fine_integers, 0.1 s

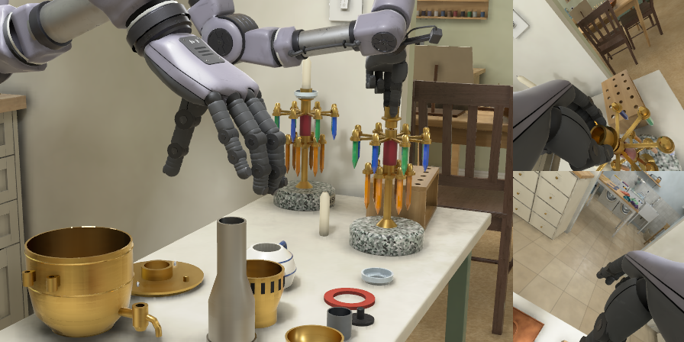R 600 -440 332, 0 0 -100, 100 0 0, 96, tips 15 -12 123, 26 105 124, 5 106 125, -16 106 122, -40 102 103. L 499 408 284, 0 0 -100, 37 -93 0, 25, tips 15 -26 125, 22 -66 125, 5 -66 125, -11 -40 66, -27 -38 59. Base. Camera 989 -1107 506, -45 86 -22, 88 47 1
59987,-43964,33192,22213,22214,-2,9600,1501,-1203,12307,2592,10541,12444,500,10633,12533,-1610,10617,12174,-3972,10201,10319,49904,40768,28386,-30858,-5852,-3,2508,1484,-2580,12462,2214,-6578,12543,500,-6599,12541,-1132,-4025,6605,-2710,-3788,5935,0,0,0

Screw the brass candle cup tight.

59993,-43992,33210,22212,22212,-5,9600,1499,-1201,12307,2591,10539,12445,500,10631,12533,-1610,10615,12175,-3972,10200,10320,49884,40653,28382,-31104,-4365,-4,743,1684,-4280,11962,2214,-5978,12343,500,-5999,12241,-1132,-4025,6305,-2710,-3788,5635,5,-3,-1
